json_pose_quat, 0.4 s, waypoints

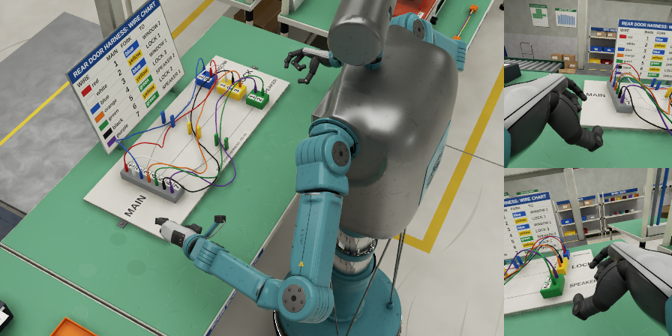R 389 -328 92, 44 67 -60, 88 -45 14, 39, tips 15 10 115, 15 84 116, 6 43 74. L 383 348 94, 35 -66 -67, -93 -34 -15, 39, tips 15 -10 115, 15 -84 116, 6 -44 74. Base. Camera -252 1070 1443, 32 -56 -77, -87 -49 -1
{"right": {"position": [0.389, -0.328, 0.092], "rotation": [0.180, -0.745, -0.493, -0.411], "gripper": 0.039, "thumb": [0.015, 0.010, 0.115], "index": [0.015, 0.084, 0.116], "middle": [0.006, 0.043, 0.074]}, "left": {"position": [0.383, 0.348, 0.094], "rotation": [0.172, 0.731, -0.546, 0.371], "gripper": 0.039, "thumb": [0.015, -0.010, 0.115], "index": [0.015, -0.084, 0.116], "middle": [0.006, -0.044, 0.074]}, "base": [0.000, 0.000, 0.000]}

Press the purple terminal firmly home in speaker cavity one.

{"right": {"position": [0.380, -0.346, 0.094], "rotation": [0.172, -0.733, -0.545, -0.369], "thumb": [0.015, 0.010, 0.116], "index": [0.015, 0.085, 0.116], "middle": [0.006, 0.043, 0.075]}, "left": {"gripper": 0.040, "thumb": [0.014, -0.010, 0.116], "index": [0.016, -0.084, 0.117]}, "base": [-0.001, 0.000, 0.000]}
